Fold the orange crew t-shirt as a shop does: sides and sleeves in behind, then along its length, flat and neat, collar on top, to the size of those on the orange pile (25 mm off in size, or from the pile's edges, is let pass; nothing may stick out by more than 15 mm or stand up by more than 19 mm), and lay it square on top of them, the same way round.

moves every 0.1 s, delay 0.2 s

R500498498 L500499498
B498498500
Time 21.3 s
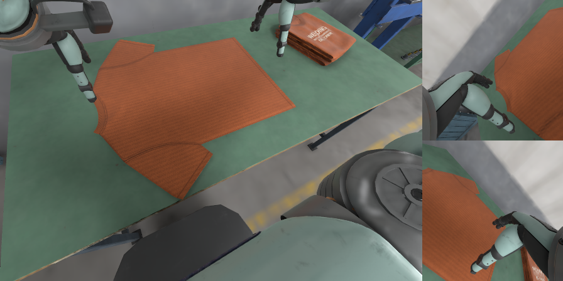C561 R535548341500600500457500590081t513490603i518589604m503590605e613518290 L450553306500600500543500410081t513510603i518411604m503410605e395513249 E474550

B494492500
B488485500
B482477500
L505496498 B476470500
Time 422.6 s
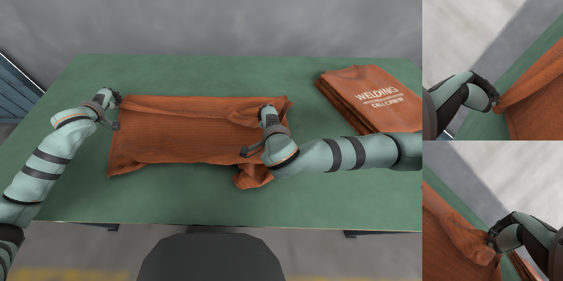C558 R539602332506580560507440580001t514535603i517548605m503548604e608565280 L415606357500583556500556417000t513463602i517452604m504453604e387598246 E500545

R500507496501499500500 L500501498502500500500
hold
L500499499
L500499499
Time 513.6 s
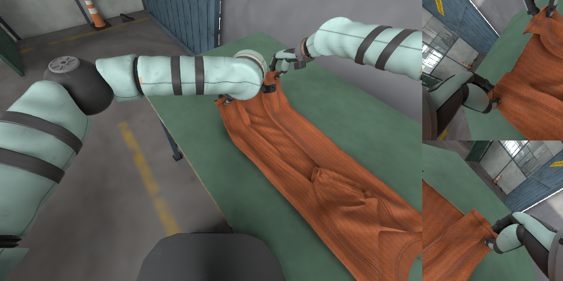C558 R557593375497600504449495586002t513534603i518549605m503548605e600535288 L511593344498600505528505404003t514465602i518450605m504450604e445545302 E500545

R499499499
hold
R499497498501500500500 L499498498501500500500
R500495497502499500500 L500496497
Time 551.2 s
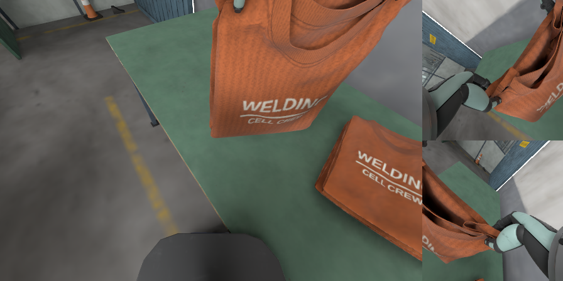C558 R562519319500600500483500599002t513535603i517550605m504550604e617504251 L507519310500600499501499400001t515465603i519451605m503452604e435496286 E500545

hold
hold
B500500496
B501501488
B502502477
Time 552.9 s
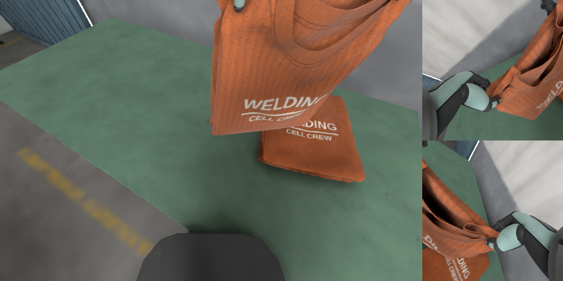C558 R562519319500600500483500599002t512535603i517550605m504550605e617504251 L507518310500600499501499400000t515465603i519451605m503452604e435496286 E500545

Li498515494 B504504439
B504504446
B503503455
B503502465
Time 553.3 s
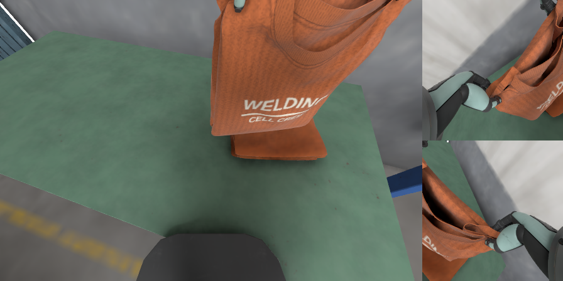C558 R561519319500600500483500598002t512535603i517550605m504550605e618504249 L507518310500600499501499400000t515464603i520451605m503452604e437496288 E500545

B502502475
B501501487
hold
hold
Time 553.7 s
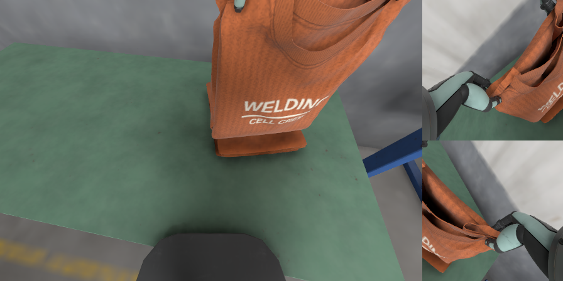C558 R561519319500600500483500598002t511535603i517549605m504550605e617504251 L507518310500600499501499400000t516465603i520451605m503452604e435496286 E500545

B500500500
hold
hold
hold
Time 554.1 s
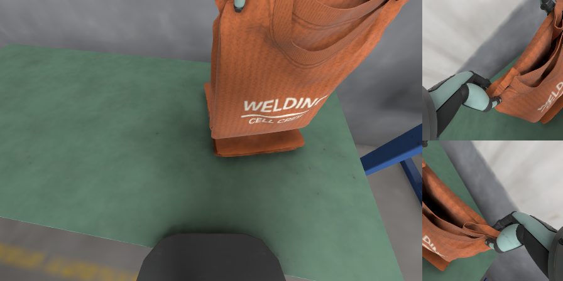C558 R561519319500600500483500598002t511535603i517549605m504550605e617504251 L507518310500600499501499400000t516465603i520451605m503452604e435496286 E500545

hold
hold
hold
hold
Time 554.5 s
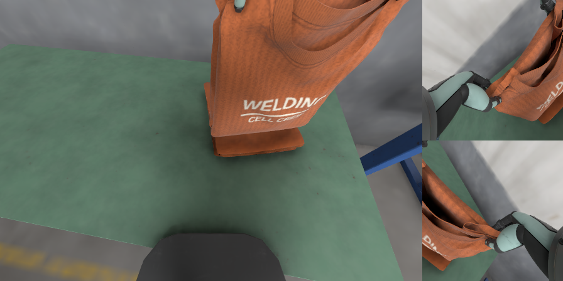C558 R561519319500600500483500598002t511535603i517549605m504550605e617504251 L507518310500600499501499400000t516465603i520451605m503452604e435496286 E500545

hold
hold
R500498497 L499499498
R500499496 L500499496
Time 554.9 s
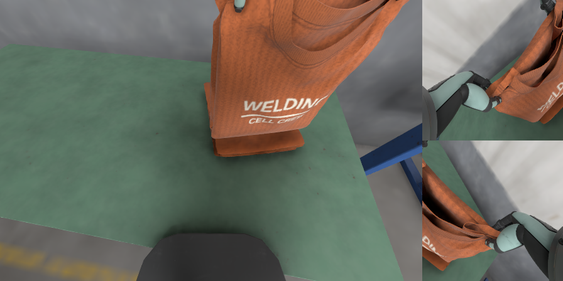C558 R561519319500600500483500598002t511535603i517549605m504550605e617504251 L507518310500600499501499400000t516465603i520451605m503452604e435496286 E500545

R501499494 L502499494
R503500493 L503500493
R504500491 L504501491
R504500490500501500500 L504501490
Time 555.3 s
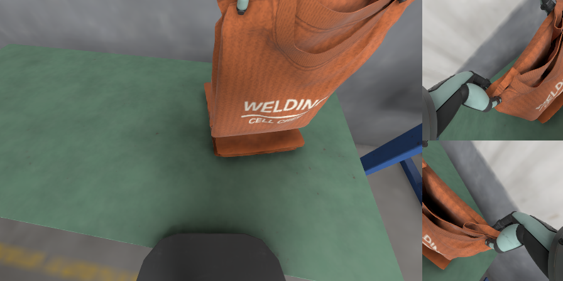C558 R563519318500600500483500598002t511535603i517549605m504550605e618505249 L508519309500600499501499400000t516465603i520451605m503452604e436495286 E500545

R504501490 L504501491501500500500
R504501490 L504501491
R503501491 L504502491
R503502492 L503503492
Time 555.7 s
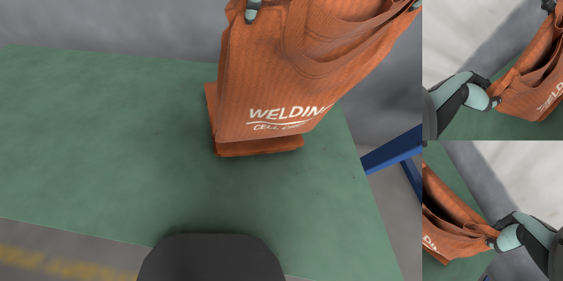C558 R565520314500600500484500599002t511535603i517549605m504550605e620507246 L511520305500600500501500400000t516465603i520451605m503452604e438494285 E500545

R502502494 L502503494
R501502496 L500503496
R500503498 L499503498
R499504500 L499504500
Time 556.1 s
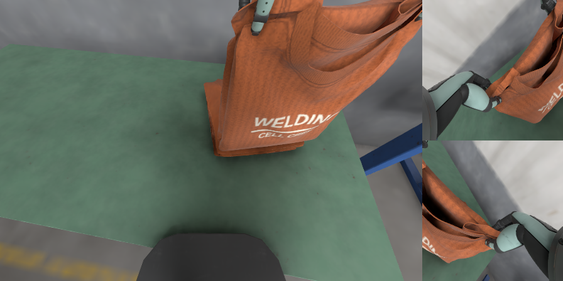C558 R566522312500600500483500599002t511535603i517549605m504550605e622508244 L512522303500600500501500400000t516465603i520451605m503452604e439493285 E500545

R498506501 L498506501
R498508502 L498508502
R498508503 L498509503500499499500
R498508504 L498509504e500511508
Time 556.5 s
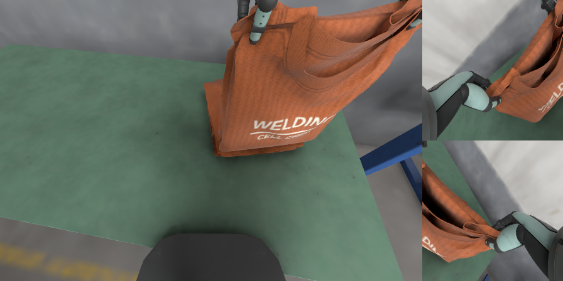C558 R566526313500600500484500599002t511535603i517549605m504550605e622509244 L512526304500600500501500400000t516465603i520451605m503452604e439495286 E500545

R497509506 L497509506500500500500e500513509
R497509509499501499500 L497509508e499513509
R497509512 L497509512499500500500e498515510
R496510515499500500500 L496510515
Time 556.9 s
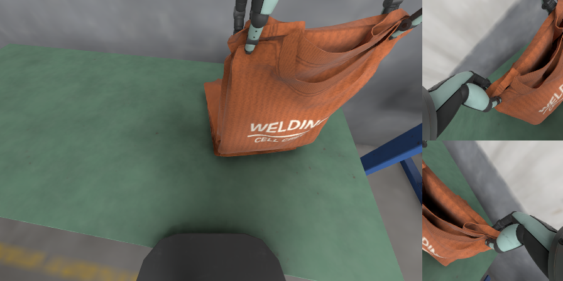C558 R566531317500600499484501599002t511535603i517549605m504550605e622510246 L511531308500600500502500400000t516465603i520451605m503452604e438499289 E500545

R495511517 L495511518
R495511519 L495511519499500500500
R495511520500500500500 L495512520
R495511521 L495512521
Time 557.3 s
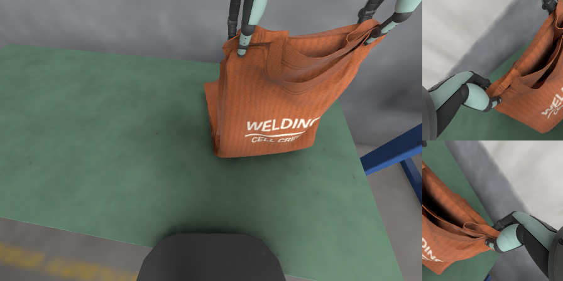C558 R564537325500600498484502599002t511535603i517549605m504550605e620509251 L510536316500600497502497400000t516465603i520451605m503452604e437506293 E500545

R495511520499500500500 L495512520500500500500
R496512519e496501511 L495512519499500500500e499524510
R496512519 L496512518
R495512518499500499500 L496513518499500500500
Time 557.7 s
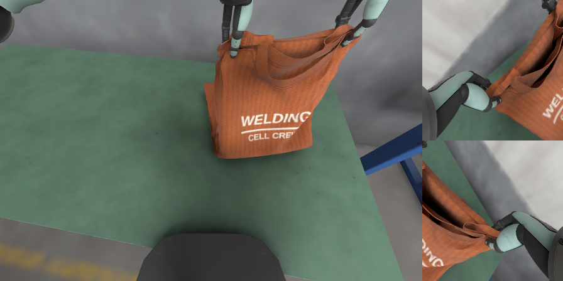C558 R563542334500600496484504599002t511535603i517549605m504550605e617509258 L508542325500600496502496400000t516465603i520451605m503452604e436514297 E500545

R495512517 L495513518
R495513518 L495514518499500499500
R496513518499500500500 L496514517
R496514518 L496514517499500500500
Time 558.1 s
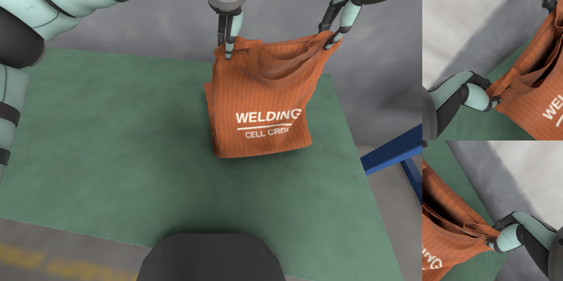C558 R561548342501600495484505599002t511535603i517549605m504550605e613510265 L507548333500600494502494400000t516465603i520451605m503452604e436523299 E500545

R495514518499500500500 L496514518
R496514517 L495515518499500500500
R496515517 L495515517
R496515517499501499500 L496515517e504522503
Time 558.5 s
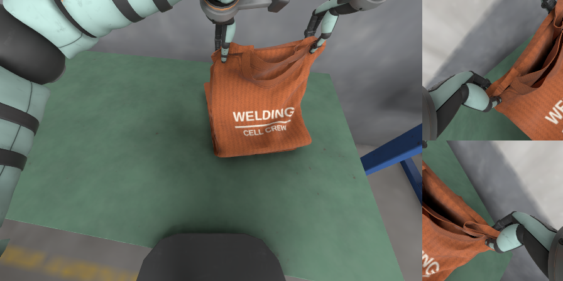C558 R560555350501600492484508598002t511535603i517549605m504550605e609512271 L505555341500600492502492400000t516465603i520451605m503453604e436530301 E500545

R496515517 L496515516499500499500
R496516516500500500500 L496517516
R495517516500500500500 L496517517
R495517517499500500500 L496518516500500500500
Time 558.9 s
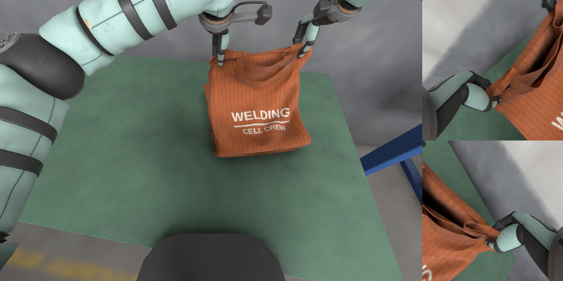C558 R559563358501600491484509598002t511535603i517549605m504550605e605516278 L504564349501600490502490400000t516465603i520451605m503453604e438538302 E500545

R496518517 L496518516
R496518516 L496518516500500500500
R496517515500500500500 L496517515499500500500
R497516513 L496516514
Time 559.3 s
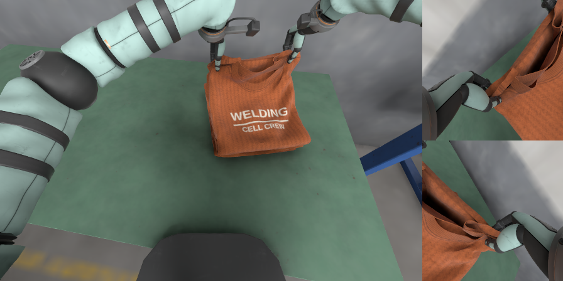C558 R557572366501599489484511598002t511535603i517549605m504550605e600521284 L503572357500599489502489401000t516465603i520451605m503453604e439544302 E500545

R497515512500500499500 L496515512
R497515511 L497515511500500500500
R497514510500500500500 L497514510
R497513510e486510511 L497514509
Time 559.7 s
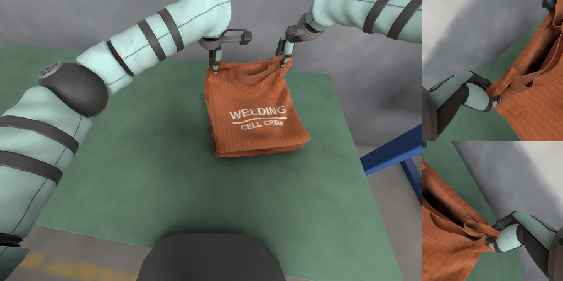C558 R556580372502599488484512598002t511535603i517549605m504550605e595526289 L502580364500599488502488401000t516465603i520451605m503453604e442548302 E500545

R497513510500500500500 L497514509500500500500
R497513509 L497513509
R498513508 L497513508
R498512507500501500500 L498512507500501499500
